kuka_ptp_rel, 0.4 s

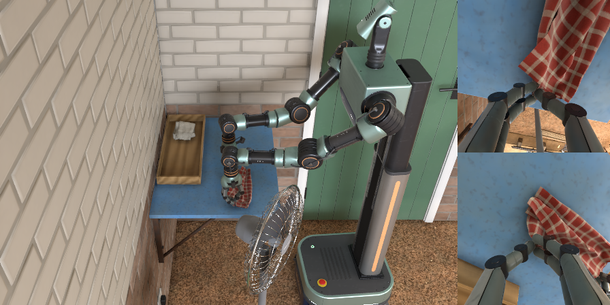R joints 40 -15 52 -8 -96 -114, 593 -94 880, -6 4 -100, -55 83 7, 0, tips 0 -6 146, 12 6 148, -12 6 147. L joints 42 -15 44 -12 -89 19, 602 100 857, -4 3 -100, -99 -14 3, 0, tips 0 10 145, 12 -4 146, -12 -3 147. Torso joints 800. Base. Camera 715 1591 2322, -5 -78 -63, -100 7 -1

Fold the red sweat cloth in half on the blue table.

R: PTP_REL {A1 0.03, A2 0.01, A3 -0.06, A4 0.02, A5 0.03, A6 0.00}
R: GRIP(0.1)
L: PTP_REL {A1 -0.04, A2 -0.44, A3 3.29, A4 0.01, A5 -3.49, A6 -0.39}
L: GRIP(0.5)
